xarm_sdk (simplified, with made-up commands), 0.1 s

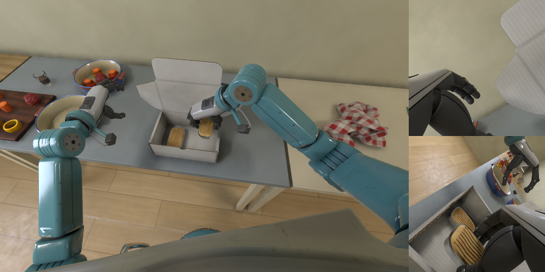R 463 -76 126, 19 -11 -97, 31 95 -5, 44, tips 16 13 125, 21 72 126, 4 73 125. L 568 185 173, 59 -29 -75, -77 9 -64, 68, tips 15 -5 125, 21 -88 126, 4 -88 126. Base. Camera 130 -12 573, 54 -10 -83, -17 -98 0
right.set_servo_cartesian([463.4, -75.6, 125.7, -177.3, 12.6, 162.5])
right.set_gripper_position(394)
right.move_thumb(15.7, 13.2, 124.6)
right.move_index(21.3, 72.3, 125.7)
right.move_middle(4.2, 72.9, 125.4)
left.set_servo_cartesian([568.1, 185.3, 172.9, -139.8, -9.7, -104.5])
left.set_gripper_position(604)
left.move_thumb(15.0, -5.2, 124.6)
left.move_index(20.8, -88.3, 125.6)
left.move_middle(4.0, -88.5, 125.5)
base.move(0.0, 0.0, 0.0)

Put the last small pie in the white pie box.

right.set_servo_cartesian([468.2, -58.6, 129.3, -177.6, 12.7, 162.5])
right.set_gripper_position(264)
right.move_thumb(15.6, 18.8, 124.3)
right.move_index(21.1, 69.7, 124.9)
right.move_middle(4.2, 71.4, 124.6)
left.set_servo_cartesian([571.3, 192.7, 174.5, -139.6, -12.5, -99.9])
left.set_gripper_position(607)
left.move_thumb(15.0, -4.9, 124.6)
left.move_index(20.8, -88.5, 125.6)
left.move_middle(4.0, -88.7, 125.6)
